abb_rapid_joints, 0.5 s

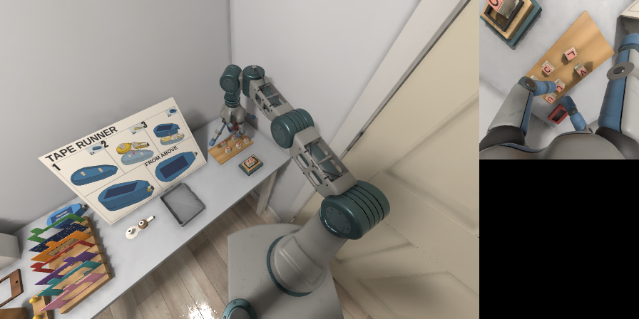R joints 53 -81 70 20 -45 90 35, 595 160 64, 0 0 -100, 78 63 -1, 23, tips 0 -21 158, 124 0 139, 0 21 157, -124 0 138. Torso joints 524. Base. Camera 12 160 684, 57 -3 -82, -4 -100 0
MoveAbsJ [53.1,-81.2,70.0,20.3,-45.4,90.0,34.8], vmax, fine, tool0;
g_MoveTo 23.2;
Set_thumb [0.0,-21.2,157.6];
Set_index [123.6,0.0,138.5];
Set_middle [0.0,21.0,157.2];
Set_ring [-123.8,0.0,138.4];
Set_torso [523.5];
Set_base [0.0,0.0,0.0];

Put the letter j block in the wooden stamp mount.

MoveAbsJ [54.1,-82.2,74.3,15.9,-45.7,90.1,35.1], vmax, fine, tool0;
Set_thumb [0.0,-21.0,157.1];
Set_index [123.4,0.0,138.2];
Set_ring [-123.6,0.0,137.5];
Set_base [0.1,0.0,0.0];
